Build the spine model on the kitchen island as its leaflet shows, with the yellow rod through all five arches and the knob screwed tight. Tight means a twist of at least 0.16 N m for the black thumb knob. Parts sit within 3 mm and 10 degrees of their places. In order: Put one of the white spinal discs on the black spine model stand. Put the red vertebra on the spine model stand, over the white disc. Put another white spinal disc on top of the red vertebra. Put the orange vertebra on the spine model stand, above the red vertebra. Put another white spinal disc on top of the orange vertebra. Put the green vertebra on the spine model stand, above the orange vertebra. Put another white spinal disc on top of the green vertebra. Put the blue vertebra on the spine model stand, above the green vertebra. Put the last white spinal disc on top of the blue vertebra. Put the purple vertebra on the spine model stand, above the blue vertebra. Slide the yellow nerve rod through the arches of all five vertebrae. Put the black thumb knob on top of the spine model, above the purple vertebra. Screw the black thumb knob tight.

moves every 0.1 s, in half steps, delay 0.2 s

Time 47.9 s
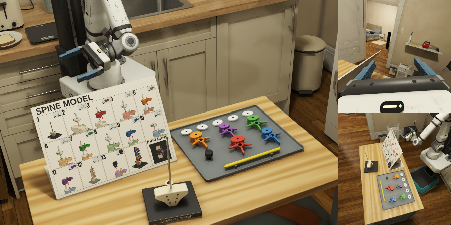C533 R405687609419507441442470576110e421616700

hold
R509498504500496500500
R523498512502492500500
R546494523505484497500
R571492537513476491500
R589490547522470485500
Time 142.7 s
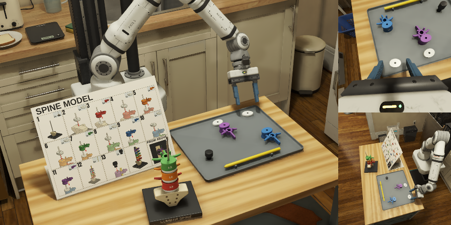C533 R561752642512582444402500480060e488638678

R500534492
R501532496
R500524500
R500514500
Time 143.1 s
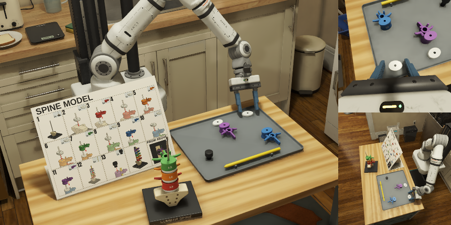C533 R562759640510582444402500483055e492642677

hold
R500502500
hold
R500500500500500500460
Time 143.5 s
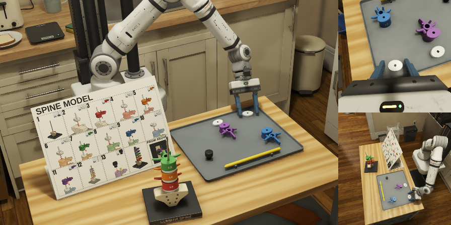C533 R562762640510582444402500482055e494644677

R500500500500500500460
R500500500500500500460
R498500500500500500460
R500500500500500500490
R500500500500500500490
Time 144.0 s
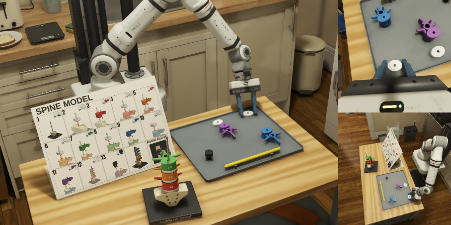C533 R562762640510582444402500482043e494644677

R500500500500500500490
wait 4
R500482500
R500462500
R498438498
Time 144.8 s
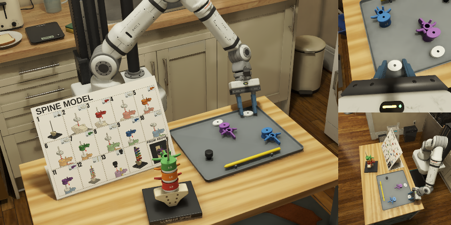C533 R562762640510582444402500482043e494644677

R495426495500500498500
R486412482501502496500
R471406467503502493500
R455408448505500497500
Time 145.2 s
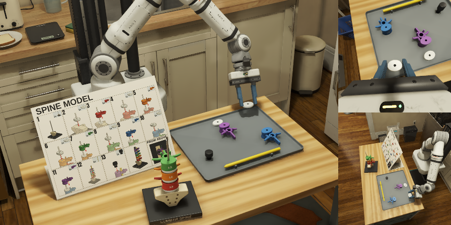C533 R562749639511582444402501482043e488639677

R442416436506496501500
R436424427507496503500
R431430422507498503500
R430436418507498503500
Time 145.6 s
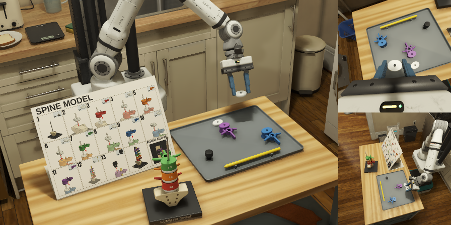C533 R552731629513584447402504481043e472628673

R428440417505498503500
R427442415504500501500
R427446413504500501500
R429450411
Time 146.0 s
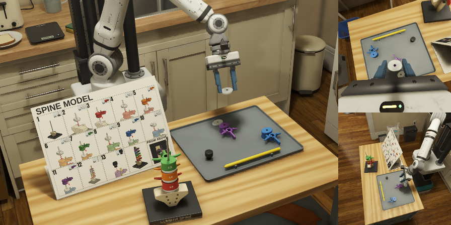C533 R537718612513586451402503480043e456621669

R430452408500500500500
R430452406
R429454404
R429458402498500498500
